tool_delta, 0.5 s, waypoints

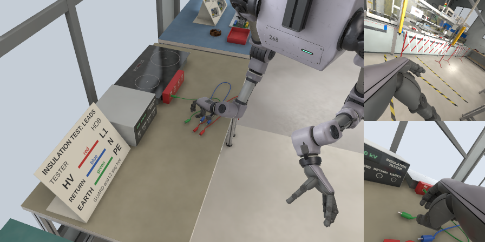R 70 1082 1208, -39 89 25, -50 -43 75, 22, tips 15 29 124, 22 65 126, 5 65 125, -11 40 66, -27 38 60. L 376 827 486, -52 55 -65, -81 -9 58, 96, tips 15 12 123, 26 -105 124, 5 -106 125, -16 -106 122, -40 -102 103. Base. Camera 1158, 0 69 73, 100 0 0

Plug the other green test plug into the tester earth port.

R509511544550490493499t500499500i500500500m500500500r500500500l500500500 L500500500 B500500500
